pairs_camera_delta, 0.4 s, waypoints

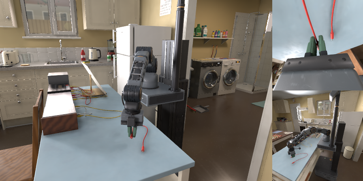R -17 193 779, -1 96 28, 99 5 -11, 10. Base. Camera 472, 1 -96 -28

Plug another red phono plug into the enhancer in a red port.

position x=-98 y=-62 z=+114 rotation rx=-0.1 ry=+19.7 rz=+5.5 grip=-10 | base forward=+0 left=+0 turn_left=+0.0
